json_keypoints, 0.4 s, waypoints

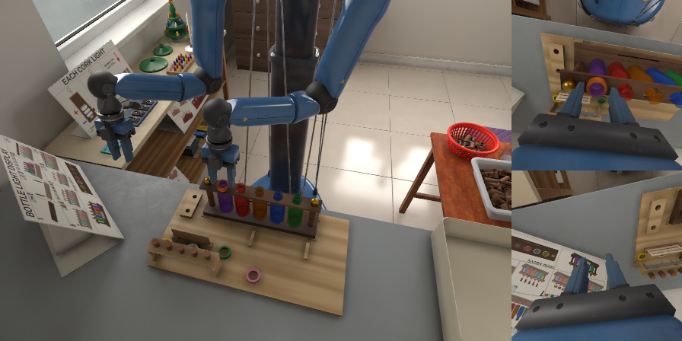R 399 -429 197, 21 1 -98, -1 100 0, 33. L 395 -110 167, 12 -1 -99, 3 100 0, 46. Base. Camera 936 157 855, -65 -20 -74, -26 96 -3
{"right": {"points": [374.6, -429.4, 314.2, 399.5, -455.3, 196.7, 399.2, -402.1, 196.9]}, "left": {"points": [380.0, -109.0, 286.5, 395.9, -76.8, 167.4, 393.7, -142.5, 167.4]}, "base": [0.0, 0.0, 0.000]}

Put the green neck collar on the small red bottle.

{"right": {"points": [374.6, -429.3, 314.3, 399.5, -455.2, 196.7, 399.2, -402.0, 197.0]}, "left": {"points": [418.9, -94.1, 304.6, 445.1, -63.7, 185.8, 426.6, -134.1, 186.0]}, "base": [0.0, 0.1, 0.000]}
